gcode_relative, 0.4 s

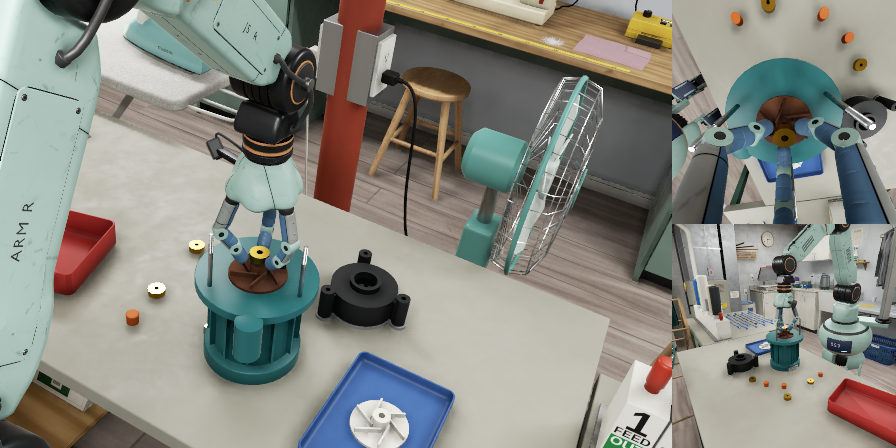R 408 -171 182, 1 0 -100, 38 -92 1, 29, tips 0 -23 146, 20 11 147, -19 11 146. Base. Camera -286 -227 733, 82 -4 -58, 4 -99 13

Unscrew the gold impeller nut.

G91 G1 X0.0 Y0.0 Z0.0 A0.4 B-0.2 C-50.9 S29.0
